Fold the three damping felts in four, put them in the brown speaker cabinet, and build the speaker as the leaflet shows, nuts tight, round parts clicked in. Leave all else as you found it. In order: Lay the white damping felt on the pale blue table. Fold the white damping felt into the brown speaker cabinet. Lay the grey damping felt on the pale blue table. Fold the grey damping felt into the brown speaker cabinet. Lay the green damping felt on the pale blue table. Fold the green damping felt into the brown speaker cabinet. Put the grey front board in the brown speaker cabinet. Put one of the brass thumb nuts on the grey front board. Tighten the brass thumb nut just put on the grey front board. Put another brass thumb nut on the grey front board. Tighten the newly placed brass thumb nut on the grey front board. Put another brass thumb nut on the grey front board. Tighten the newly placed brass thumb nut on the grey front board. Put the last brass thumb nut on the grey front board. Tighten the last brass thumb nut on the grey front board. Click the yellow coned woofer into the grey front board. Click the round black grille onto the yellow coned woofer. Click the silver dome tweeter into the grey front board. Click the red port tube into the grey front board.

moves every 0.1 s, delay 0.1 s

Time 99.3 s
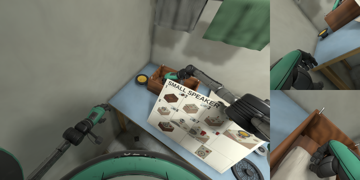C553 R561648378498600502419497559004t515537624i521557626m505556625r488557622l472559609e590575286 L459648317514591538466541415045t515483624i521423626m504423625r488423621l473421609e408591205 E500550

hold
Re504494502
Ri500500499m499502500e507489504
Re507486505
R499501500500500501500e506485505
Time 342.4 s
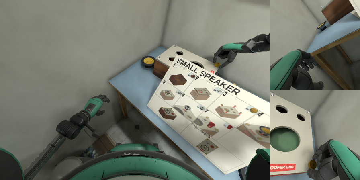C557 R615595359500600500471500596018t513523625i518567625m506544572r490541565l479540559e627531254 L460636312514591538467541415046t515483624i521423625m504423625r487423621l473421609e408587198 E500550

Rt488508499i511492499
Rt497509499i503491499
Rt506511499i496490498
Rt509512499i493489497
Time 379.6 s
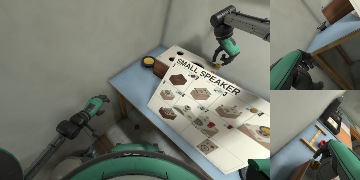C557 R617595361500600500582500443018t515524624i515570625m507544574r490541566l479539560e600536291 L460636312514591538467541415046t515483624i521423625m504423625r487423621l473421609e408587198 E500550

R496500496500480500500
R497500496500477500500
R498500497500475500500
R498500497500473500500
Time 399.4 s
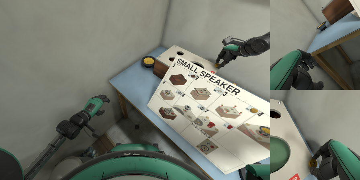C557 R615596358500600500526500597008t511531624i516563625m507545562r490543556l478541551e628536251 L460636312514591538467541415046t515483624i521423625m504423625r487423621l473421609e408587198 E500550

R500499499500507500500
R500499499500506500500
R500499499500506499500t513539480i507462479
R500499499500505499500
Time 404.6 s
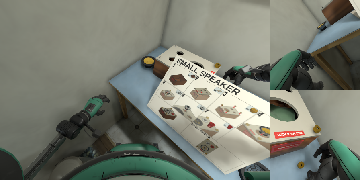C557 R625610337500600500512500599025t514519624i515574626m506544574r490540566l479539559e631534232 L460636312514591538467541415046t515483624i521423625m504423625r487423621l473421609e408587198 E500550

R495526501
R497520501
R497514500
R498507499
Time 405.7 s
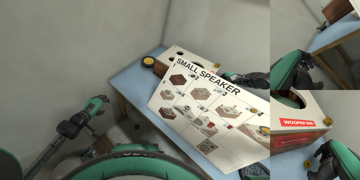C557 R624621338500600500512500599025t514519624i515574626m506544574r490540566l479539559e630536237 L460636312514591538467541415046t515483624i521423625m504423625r487423621l473421609e408587198 E500550

R498506500500499500500
R498506500
R498506500
R498506500
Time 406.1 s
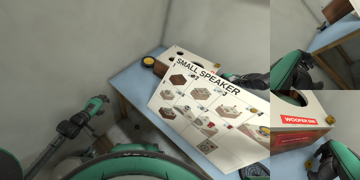C557 R624623338500600500511500599025t514519624i515574626m506544574r490540566l479539559e630537238 L460636312514591538467541415046t515483624i521423625m504423625r487423621l473421609e408587198 E500550

R498506500
R498506499
R498506499
R498507499
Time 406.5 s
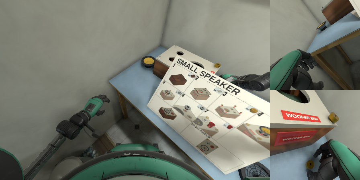C557 R624625338500600500511500599025t514519624i515574626m506544574r490540566l479539559e630537239 L460636312514591538467541415046t515483624i521423625m504423625r487423621l473421609e408587198 E500550

R499507499
R499506499
R498506499
R498505498
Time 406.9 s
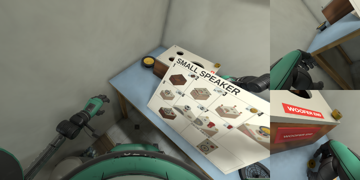C557 R624628339500600500511500599025t514519624i515574626m506544574r490540566l479539559e630538241 L460636312514591538467541415046t515483624i521423625m504423625r487423621l473421609e408587198 E500550

R498504498
hold
hold
hold
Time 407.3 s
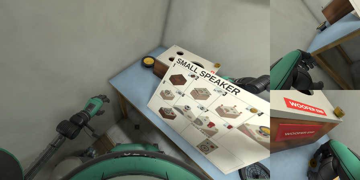C557 R624629338500600500511500599025t514519624i515574626m506544574r490540566l479539559e630538241 L460636312514591538467541415046t515483624i521423625m504423625r487423621l473421609e408587198 E500550

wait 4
R498501499t501504500i500496500
Rt501505500i500494500
hold
Rt500504500i500494500
Rt500503500i500494500
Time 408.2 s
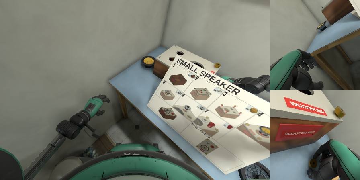C557 R624630338500600500511500599018t515523624i515569626m506544574r490540566l479539559e630538241 L460636312514591538467541415046t515483624i521423625m504423625r487423621l473421609e408587198 E500550

Rt500503500i500494500
Rt500504500i500494500
Rt500504500i501494500
Rt500502500i500496499
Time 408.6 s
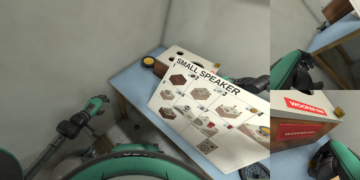C557 R624630338500600500511500599012t515526624i515563626m506544574r490540566l479539559e630538241 L460636312514591538467541415046t515483624i521423625m504423625r487423621l473421609e408587198 E500550

Rt500507498i501492497m500500498r500500499l500500499
Rt501513496i502487495m500500497r500500497l501500497
Rt501515496i502487495m500500497
Rt502516496i502487496m500500497r500500497l501501497
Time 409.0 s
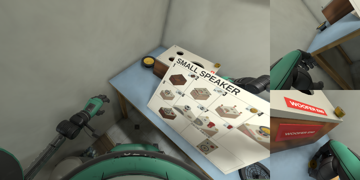C557 R624630338500600500511500599011t515527624i516561625m506544572r490540564l479539557e630538241 L460636312514591538467541415046t515483624i521423625m504423625r487423621l473421609e408587198 E500550

Rm500500497r500500497l501501498
Rm500500497l500500498
Rm500500497r500500497l500500498
hold
R498498498t502514496i503485495m500500497r500501497l500501498
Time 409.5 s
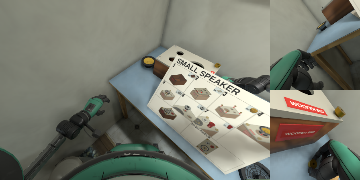C557 R624630338500600500511500599010t515528624i515562626m506544568r491540560l479540554e630538241 L460636312514591538467541415046t515483624i521423625m504423625r487423621l473421609e408587198 E500550

R498494498
R498487498m500500497l500501498
R499478498i501485495m500500497r499501499
R499470498
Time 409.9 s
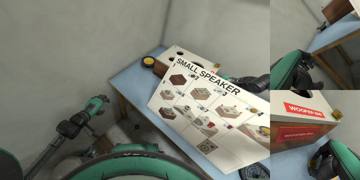C557 R623627338500600500511500599010t515528624i517562626m506544565r491541557l479541552e630538240 L460636312514591538467541415046t515483624i521423625m504423625r487423621l473421609e408587198 E500550

R499466499
R499465499m500501499r500501499l500501500
R499464499
R499464499499499500500
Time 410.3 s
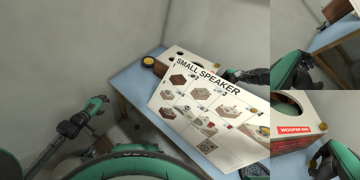C557 R624616338500600500511500599010t515528624i515561625m506544563r490542557l478541551e630535235 L460636312514591538467541415046t515483624i521423625m504423625r487423621l473421609e408587198 E500550

R499464500
R498465501500498500500e500501494 Le505503498
R496467504500498500500
R491470508500498500500
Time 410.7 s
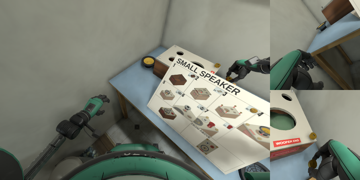C557 R624599338500600500510500600011t515528624i515561625m506545562r490542556l478542551e631533231 L460636312514591538467541415046t515483624i521423625m504423625r487423621l473421609e408587198 E500550

R485476513500498500500
R480479519500497500500
R477482521500497500500
R477484522500497499500
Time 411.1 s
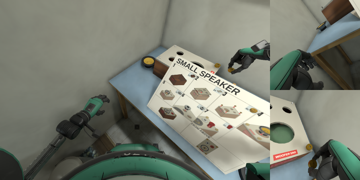C557 R619588344500600500506500600011t515528624i515561625m506545562r490542556l478542551e630534236 L460636312514591538467541415046t515483624i521423625m504423625r487423621l473421609e408587198 E500550

R477488523500497499500
R476492525
R476497526500498500500
R476500527501498500500
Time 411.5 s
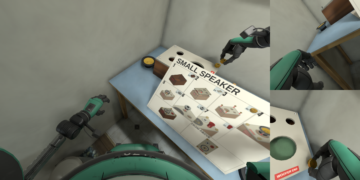C557 R610583353500600499502501600011t515528624i515561625m506545562r490542556l478542551e629534247 L460636312514591538467541415046t515483624i521423625m504423625r487423621l473421609e408587198 E500550

R476502527501498500500
R476501527501498500500
R476501527500497500500
R476501527
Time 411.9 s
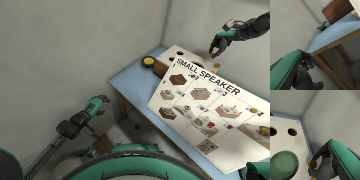C557 R600583365500600500499500600011t515528624i515561625m506545562r490542556l478542551e625535260 L460636312514591538467541415046t515483624i521423625m504423625r487423621l473421609e408587198 E500550

R476501527501498500500
R476500527501498499500e484499527
R476500526501497499500e483498527
R476500527
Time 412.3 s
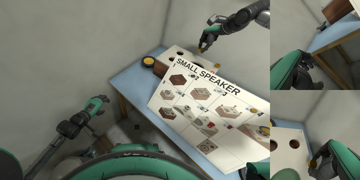C557 R591584377500600499496501600011t515528624i515561625m506545562r490542556l478542551e618536272 L460636312514591538467541415046t515483624i521423625m504423625r487423621l473421609e408587198 E500550

R476502526500498500500
R476500527500498500500
R476502527501498500500
R476502527
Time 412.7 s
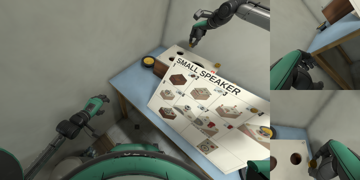C557 R581584388500600499492501600011t515528624i515561625m506545562r490542556l478542551e609536283 L460636312514591538467541415046t515483624i521423625m504423625r487423621l473421609e408587198 E500550

R477503527501499500500
R478504526
R481508523
R485510518
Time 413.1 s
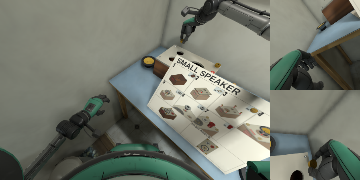C557 R572585400500600499491501600011t515528624i515561625m506545562r490542556l478542551e596537294 L460636312514591538467541415046t515483624i521423625m504423625r487423621l473421609e408587198 E500550

R491511510
R495508504
R498504500
hold
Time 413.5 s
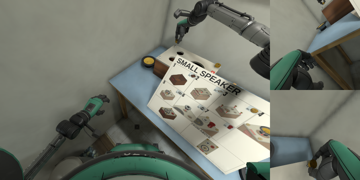C557 R568589405500600500491500600011t515528624i515561625m506545562r490542556l478542551e587539298 L460636312514591538467541415046t515483624i521423625m504423625r487423621l473421609e408587198 E500550

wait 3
R499500499
hold
R499501499
R499502499
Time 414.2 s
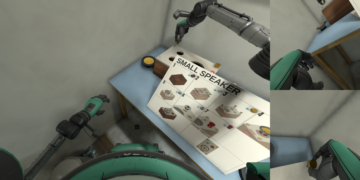C557 R568589405500600500491500600011t515528624i515561625m506545562r490542556l478542551e587539298 L460636312514591538467541415046t515483624i521423625m504423625r487423621l473421609e408587198 E500550

R500502499
R500502499
R500502499
R499502499
